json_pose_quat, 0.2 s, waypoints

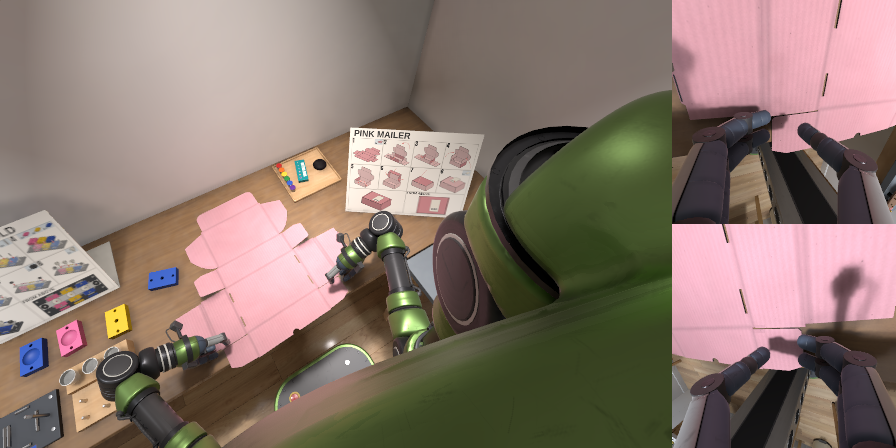R 343 -199 45, 0 37 -93, -1 -93 -37, 30, tips 0 -24 145, 12 23 146, -12 23 147. L 344 192 45, 0 -37 -93, 0 -93 37, 29, tips 0 24 145, 12 -23 147, -12 -23 146. Base. Camera 89 -34 914, 42 -26 -87, -52 -85 0
{"right": {"position": [0.343, -0.199, 0.045], "rotation": [0.190, -0.982, 0.004, 0.000], "gripper": 0.030, "thumb": [0.000, -0.024, 0.145], "index": [0.012, 0.023, 0.146], "middle": [-0.012, 0.023, 0.147]}, "left": {"position": [0.344, 0.192, 0.045], "rotation": [0.191, 0.982, -0.002, 0.000], "gripper": 0.029, "thumb": [0.000, 0.024, 0.145], "index": [0.012, -0.023, 0.147], "middle": [-0.012, -0.023, 0.146]}, "base": [0.000, 0.000, 0.000]}

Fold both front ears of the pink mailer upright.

{"right": {"position": [0.342, -0.199, 0.041], "rotation": [0.190, -0.982, -0.005, 0.002], "thumb": [0.000, -0.024, 0.146]}, "left": {"position": [0.338, 0.190, 0.041], "rotation": [0.191, 0.982, 0.002, 0.000], "thumb": [0.000, 0.024, 0.146], "middle": [-0.012, -0.022, 0.147]}}
